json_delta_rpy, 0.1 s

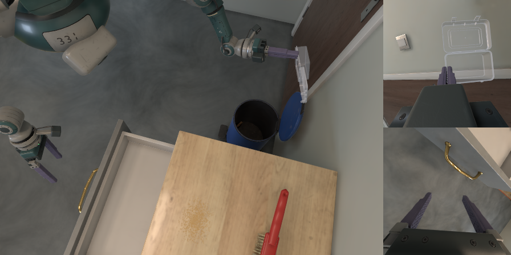R 318 -254 822, 34 -6 -94, 88 -32 34, 80. L 388 603 914, 75 60 27, 14 25 -96, 1. Camera 683 42 1643, -31 17 -94, 49 87 0

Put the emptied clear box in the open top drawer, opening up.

{"right": {"position": {"x": -0.2, "y": 0.1, "z": 0.6}}, "left": {"position": {"x": 1.8, "y": -3.6, "z": 1.4}, "rotation": {"roll": -1.6, "pitch": -0.2, "yaw": 0.0}, "grip": 0.00}}
